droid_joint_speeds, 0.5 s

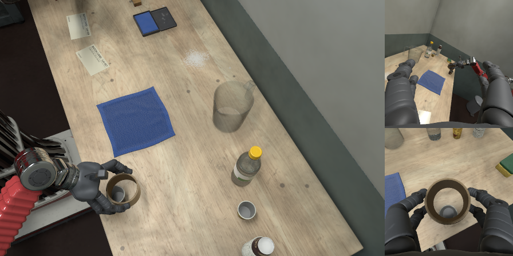R joints -10 60 24 134 -138 90 -43, 437 -490 106, 58 -26 -77, -41 -91 0, 75, tips 19 -48 147, 18 43 146, -18 43 146, -18 -47 147. L joints 55 22 -8 103 -79 80 -93, 528 77 375, 11 -99 -10, -89 -14 43, 126, tips 18 74 147, 18 -74 147, -18 -74 147, -18 74 147. Torso joints 407. Camera 488 -751 924, 22 39 -90, 90 -43 4

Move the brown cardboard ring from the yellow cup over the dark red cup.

[-0.14, -0.10, 0.12, 0.18, -0.03, 0.08, 0.02, 0.52, 0.000, 0.000, 0.000, 0.000, 0.000, 0.000, 0.000, 0.000, 0.000, 0.000, 0.000, 0.000, 0.00, 0.00, 0.00, 0.00, 0.00, 0.00, 0.00, 0.00, 0.000, 0.000, 0.000, 0.000, 0.000, 0.000, 0.000, 0.000, 0.000, 0.000, 0.000, 0.000, 0.000]
